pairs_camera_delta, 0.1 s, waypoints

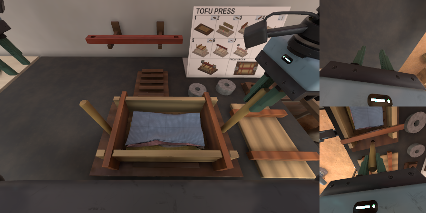R 217 -9 253, 0 59 81, 1 -81 59, 19. L -417 -119 320, 1 58 81, -2 81 -58, 40. Base. Head 0 55. Camera 406, 0 -57 -82

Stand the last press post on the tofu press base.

R: position x=-3 y=+7 z=+10 grip=-19 | L: position x=+0 y=+0 z=+1 rotation rx=-0.9 ry=-0.1 rz=+0.0 | base forward=+0 left=+0 turn_left=+0.0 | head pan=-0.7 tilt=-0.2
